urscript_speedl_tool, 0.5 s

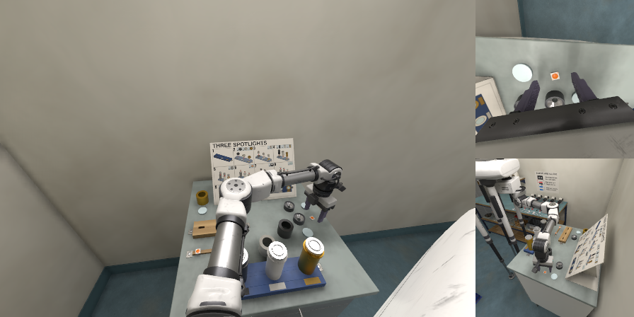R 328 554 468, 0 100 0, 40 0 -92, 63. Base. Camera 1486, 0 51 86, 100 0 0

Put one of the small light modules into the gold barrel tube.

speedl(in_tool([0.001, 0.000, 0.026, 0.00, 0.00, 0.02]), a=5)
rq_move(181)
set_base([0.000, 0.000, 0.000])
